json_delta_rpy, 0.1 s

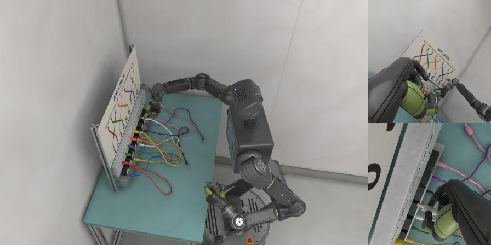R 549 -316 168, 52 61 -59, -16 -61 -77, 1, tips 18 34 107, 18 56 110, 7 45 63, -10 43 55, -22 42 51. L 209 180 249, 8 -99 9, -87 -11 -49, 17, tips 17 -25 106, 17 -69 108, 6 -44 75, -10 -40 66, -21 -39 59. Base. Camera 389 1038 1746, -3 -64 -77, -100 7 -2

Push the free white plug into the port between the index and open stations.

{"right": {"position": {"x": 2.1, "y": -1.2, "z": -0.8}, "rotation": {"roll": 0.2, "pitch": 0.9, "yaw": 1.1}, "grip": 0.00}}
